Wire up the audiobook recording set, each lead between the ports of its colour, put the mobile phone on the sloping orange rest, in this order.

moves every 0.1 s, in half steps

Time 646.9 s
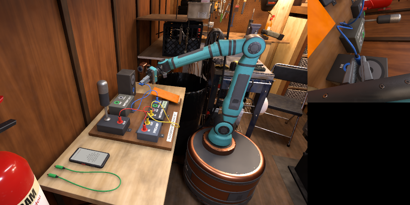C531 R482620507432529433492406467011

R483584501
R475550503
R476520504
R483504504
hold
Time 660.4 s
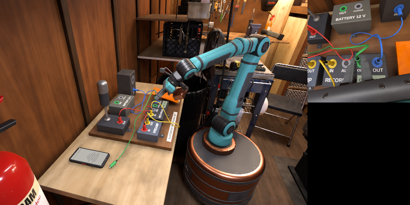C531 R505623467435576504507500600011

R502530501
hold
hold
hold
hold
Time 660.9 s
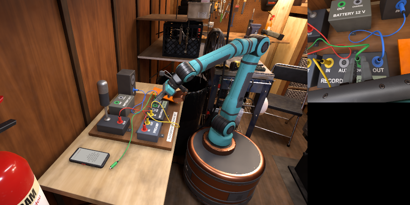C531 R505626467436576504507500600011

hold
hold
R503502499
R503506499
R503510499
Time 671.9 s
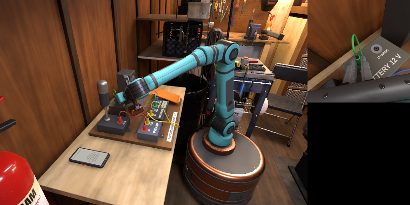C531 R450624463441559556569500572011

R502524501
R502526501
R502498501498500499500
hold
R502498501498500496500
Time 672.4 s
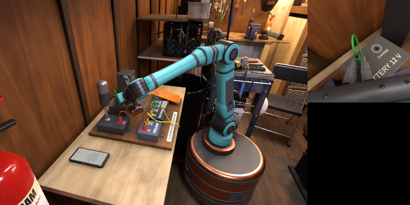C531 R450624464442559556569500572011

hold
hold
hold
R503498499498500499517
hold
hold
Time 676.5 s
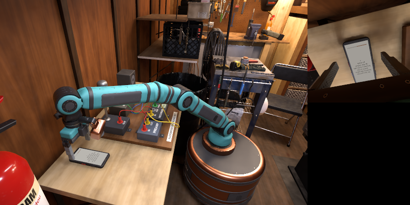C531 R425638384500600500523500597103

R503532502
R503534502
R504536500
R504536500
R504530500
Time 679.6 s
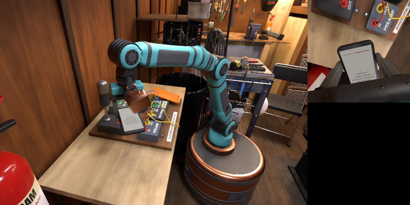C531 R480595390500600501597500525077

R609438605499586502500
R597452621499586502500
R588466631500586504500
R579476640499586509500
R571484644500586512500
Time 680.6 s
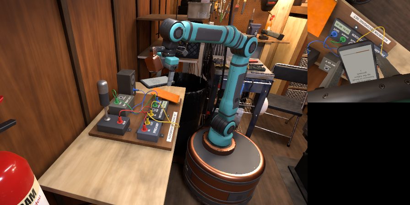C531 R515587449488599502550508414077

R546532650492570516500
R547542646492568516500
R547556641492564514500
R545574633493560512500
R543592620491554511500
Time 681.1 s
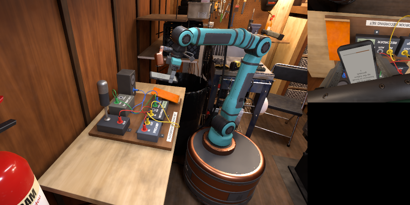C531 R525598480480598504499504400077

R541608602492544509500
R538620580496530507500
R528618557498518503500
R518608537
R508588521
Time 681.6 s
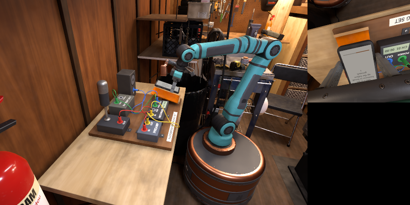C531 R532623497477597505476499403077

R503566511502500501500
R500540504
R500518500
hold
hold
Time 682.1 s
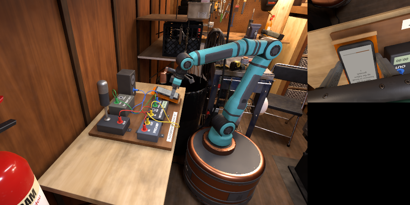C531 R533633499477597506476500403077

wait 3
R501498498
hold
hold
R501500498
R504504498
R506508499
R506508499
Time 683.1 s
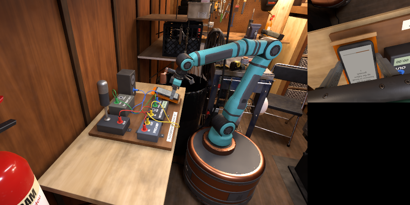C531 R533634498477597506476500403077

R503506499
R501504498
R500504500
R500504500
R500504500
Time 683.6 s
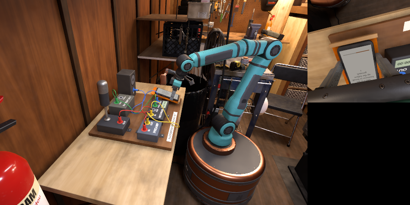C531 R533636498477597506476500403077

R501498498
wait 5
R502498501500500500521
hold
hold
hold
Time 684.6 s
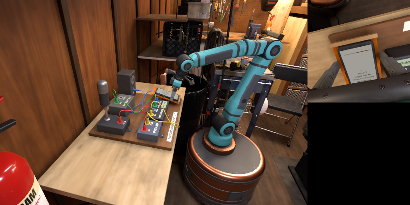C531 R533636498477597505476500403098

R503492499
R508468498
R515438495
R519406495
R519388495
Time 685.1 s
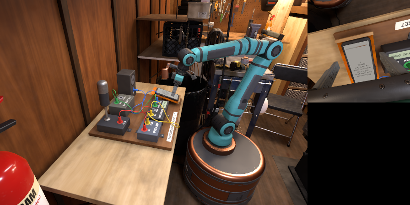C531 R535624498476597506476500403098

R514384497
R508392498
R504412498
R503436499
R503464499
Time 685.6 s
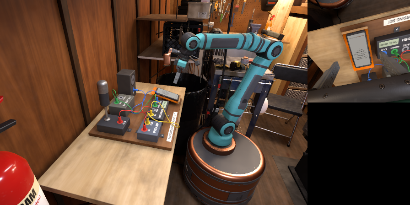C531 R536604497477597505477500403098

hold
R500496500
hold
hold
hold
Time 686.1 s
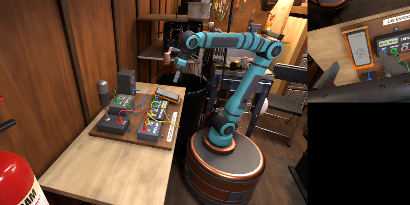C531 R536604497477597505476500403098

hold
hold
hold
hold
hold
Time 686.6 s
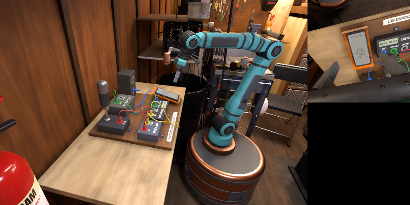C531 R536604497477597506476500403098

done
